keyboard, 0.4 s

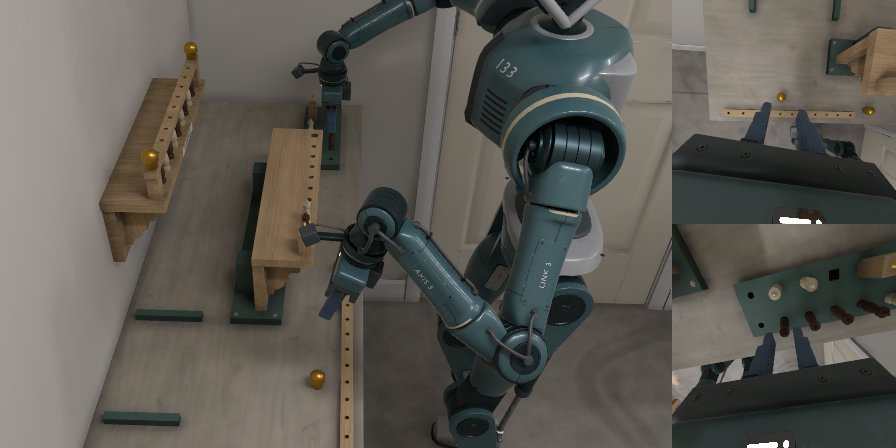R 7 1002 1575, 0 100 0, 2 0 100, 26. L 6 870 840, -35 94 6, 20 1 98, 36. Base. Camera 1094, 1 64 77, 100 -2 0

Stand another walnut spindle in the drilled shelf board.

R> f38
